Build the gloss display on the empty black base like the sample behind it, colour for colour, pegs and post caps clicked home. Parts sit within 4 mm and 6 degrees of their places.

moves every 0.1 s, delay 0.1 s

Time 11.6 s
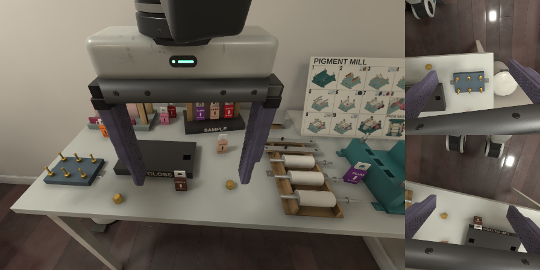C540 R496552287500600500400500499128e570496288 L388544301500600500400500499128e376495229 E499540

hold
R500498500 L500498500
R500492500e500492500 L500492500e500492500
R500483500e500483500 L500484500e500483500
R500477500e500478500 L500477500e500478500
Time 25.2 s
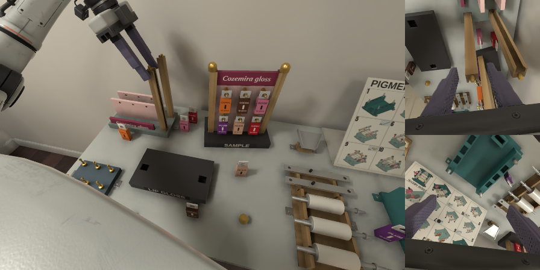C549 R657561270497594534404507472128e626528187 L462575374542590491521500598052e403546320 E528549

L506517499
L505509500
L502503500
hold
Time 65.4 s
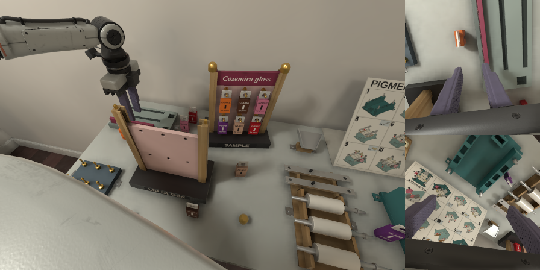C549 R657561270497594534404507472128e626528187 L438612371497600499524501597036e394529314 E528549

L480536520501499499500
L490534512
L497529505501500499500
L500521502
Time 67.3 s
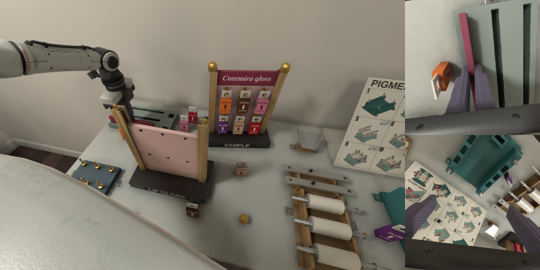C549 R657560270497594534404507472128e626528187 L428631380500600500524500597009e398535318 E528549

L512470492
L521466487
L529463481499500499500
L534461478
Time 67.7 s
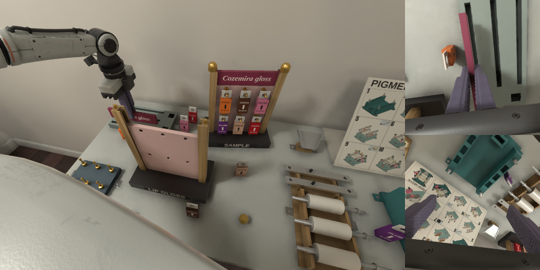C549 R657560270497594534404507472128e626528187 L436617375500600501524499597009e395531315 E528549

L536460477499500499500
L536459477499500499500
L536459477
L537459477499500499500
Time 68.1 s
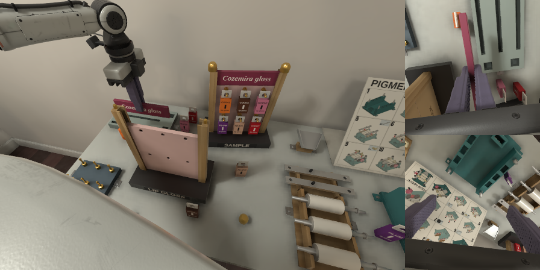C549 R657560270497594534404507472128e626528187 L451599365502600500523499597009e394527314 E528549

L537459477499500498500e512482506
L536459477
L535459477499500499500
L534460475499501499500
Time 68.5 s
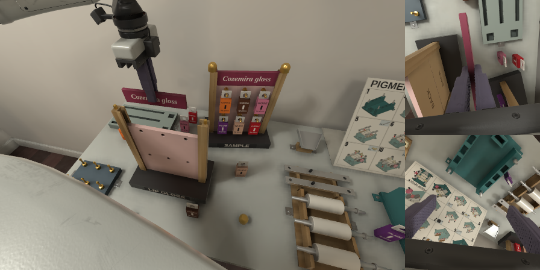C549 R657561270497594534404507472128e626528187 L465583356503600500523499597009e399520316 E528549

L532461472499500498500
L524465466499500498500e508482499
L514471460499500497500e500485494
L503480457499500497500
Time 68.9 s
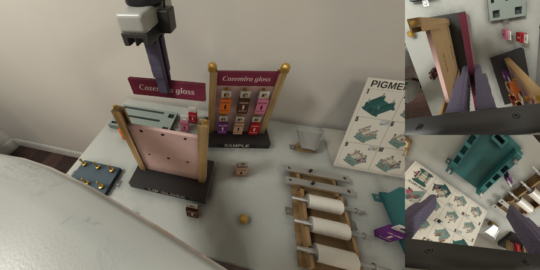C549 R657561270497594534404507472128e626528187 L479564341506600499524499597009e405513318 E528549

L495488458498500497500
L493494467498500497500
L493498478
L496500489
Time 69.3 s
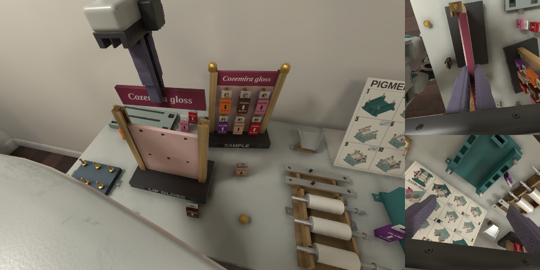C549 R657561270497594534404507472128e626528187 L478559326510600499523499597009e400512314 E528549

hold
L500500500
hold
hold
L499502500
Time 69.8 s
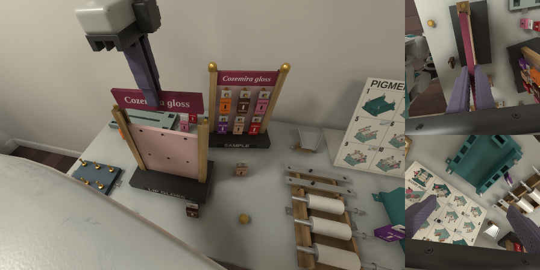C549 R657561270497594534404507472128e626528187 L476559323510599498523500597009e398512313 E528549

L498505500500501500500
L498507500
L499507500
L500506500
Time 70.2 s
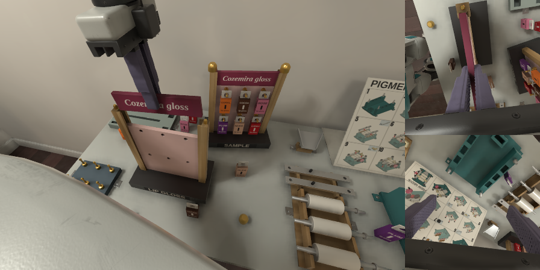C549 R657561270497594534404507472128e626528187 L476562323510599498524500597009e398514313 E528549

L500505500
L499505500
L497505501
L497505501
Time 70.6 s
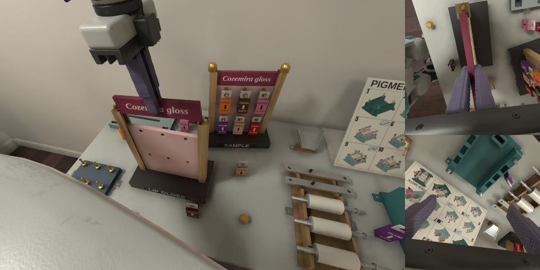C549 R657561270497594534404507472128e626528187 L476564323510600498524500597009e397515313 E528549

L499506500500500501500
L500508499501500502500
L501510500501500503500
L501511500501500504500e506495503
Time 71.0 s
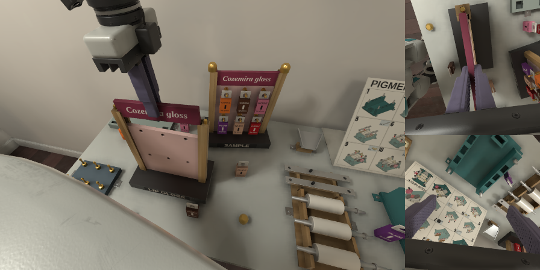C549 R657561270497594534404507472128e626528187 L475567323508600498524500597009e397516313 E528549

L501512500501500504500
L502513500501500504500
L502514499501500504500
L501511500
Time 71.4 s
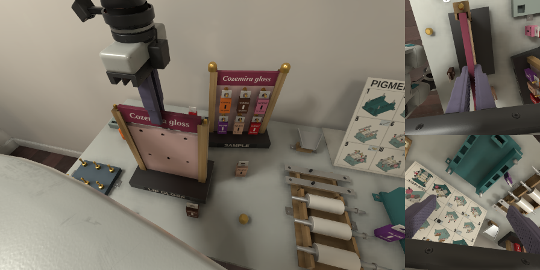C549 R657560270497594534404507472128e626528187 L476573323501600500524500597009e400514315 E528549

L500508500
L499504500
hold
L500501500
hold
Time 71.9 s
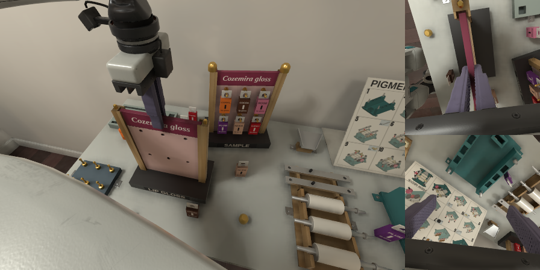C549 R657560270497594534404507472128e626528187 L476576323500600500524500597009e401515316 E528549

L500501500500500500540
L500501500500500500540
L500501500500500500540
L500501500500500500540
L500500500500500500521
hold
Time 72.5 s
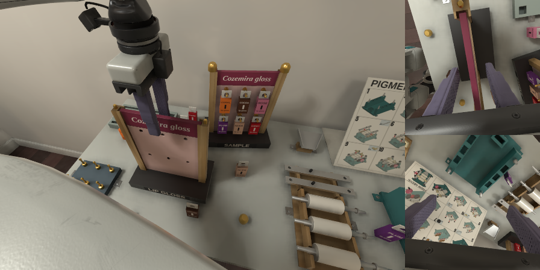C549 R657561270497594534404507472128e626528187 L476576323500600500524500597048e401515316 E528549

hold
hold
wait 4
L500498500
L500489500
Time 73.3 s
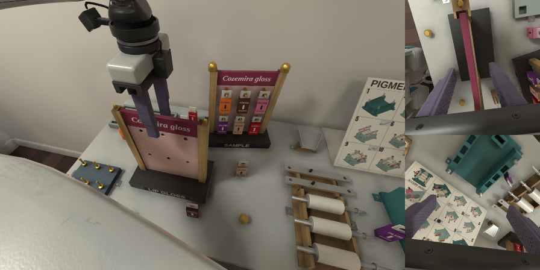C549 R657560270497594534404507472128e626528187 L476576323500600500524500597060e401515316 E528549

L501479500
L504480499
L509488498
L519502496
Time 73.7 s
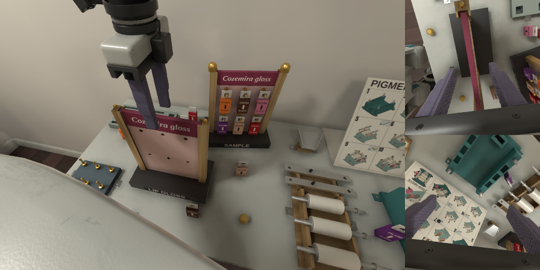C549 R657560270497594534404507472128e626528187 L477569323500600500524500597060e402512316 E528549

L529514493e525489511
L539524491e536490515
L546529489e545492517
L549532488
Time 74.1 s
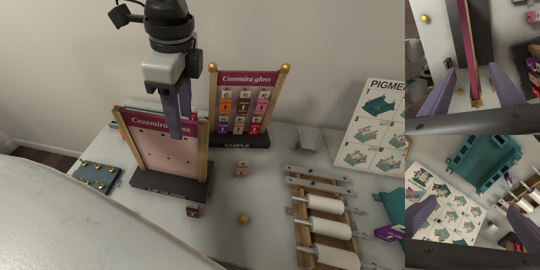C549 R657561270497594534404507472128e626528187 L488574320500600500524500597060e414508320 E528549

L550533487
L548535484500499499500
L544538482
L537542478e547512505
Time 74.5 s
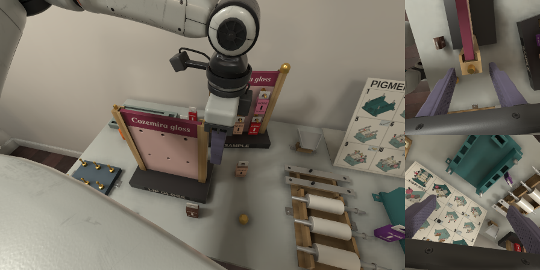C549 R657561270497594534404507472128e626528187 L512591313499600500524500597060e437509327 E528549

L531545474e545515502
L524547471e540519501
L519548469e538521499
L515546470
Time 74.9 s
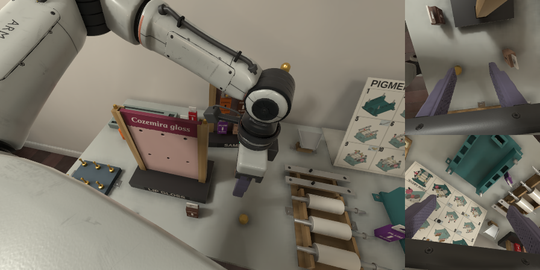C549 R657561270497594534404507472128e626528187 L524611301499600500524500597060e458515328 E528549

L513541473
L509530479
L506520486
L503509493
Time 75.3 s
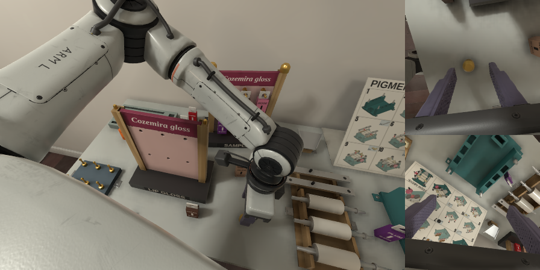C549 R657561270497594534404507472128e626528187 L529626291499600500523500597060e472525326 E528549

L500503498
hold
hold
L500512499
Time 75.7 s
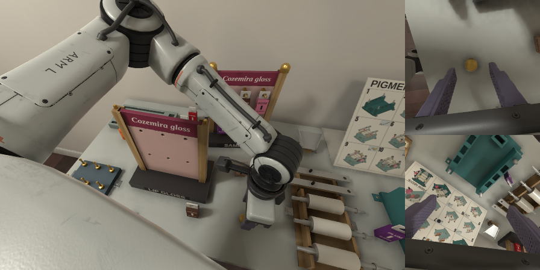C549 R657561270497594534404507472128e626528187 L529628289500600500523500597060e473527326 E528549

L500523498
L500526498
L500521500e506511498
L500513500
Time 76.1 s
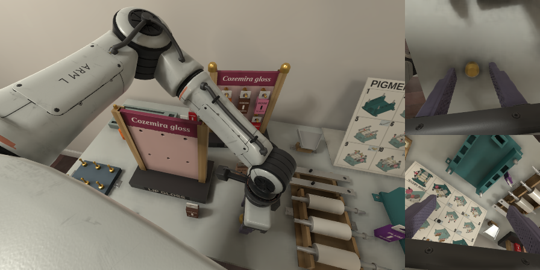C549 R657561270497594534404507472128e626528187 L529637288500600500524500597060e475532325 E528549

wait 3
L500499500500500500460
L500500500500500500460
L500500500500500500460
hold
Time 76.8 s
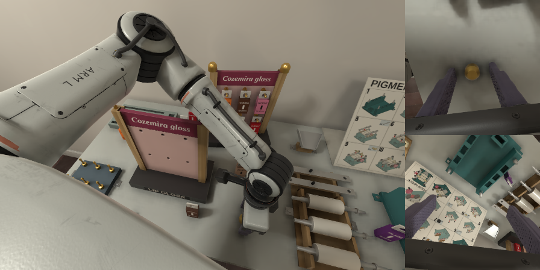C549 R657561270497594534404507472128e626528187 L530639288500600500524500597060e476533325 E528549

L500500500500500500460
L500500500500500500468
hold
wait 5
L499487500
